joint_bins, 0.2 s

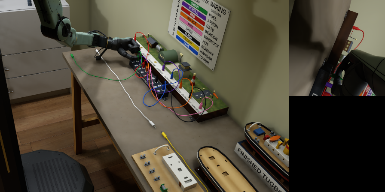R joints -41 11 53 -92 -58 35, 609 148 55, 52 -81 -28, 85 53 4, 0, tips 22 43 128, 25 66 130, 8 54 76, -13 52 67. Torso joints 792. Base. Camera -91 -1141 916, 41 69 -60, 89 -44 10

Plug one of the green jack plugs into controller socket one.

128 128 129 129 129 128 0 128 128 128 128 128 128 128 128 128 128 128 128 128 128 128 128
